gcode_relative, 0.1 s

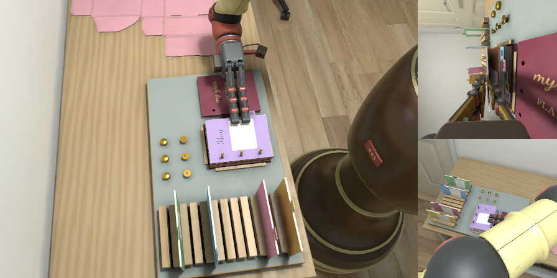R 470 -183 842, 18 96 -21, -4 -20 -98, 8. Base. Camera 670 167 1555, -14 -40 -91, -95 30 1

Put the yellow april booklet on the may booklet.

G91 G1 X-0.7 Y-7.4 Z2.0 A0.0 B0.0 C0.0 S9.0
